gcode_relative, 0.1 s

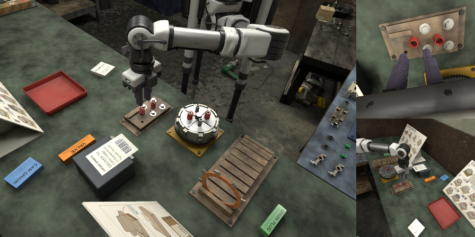R 713 -114 93, 0 -1 -100, -95 30 0, 24. Base. Camera 1192 152 610, -64 -20 -74, -36 93 7

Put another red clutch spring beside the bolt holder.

G91 G1 X-1.9 Y17.5 Z13.0
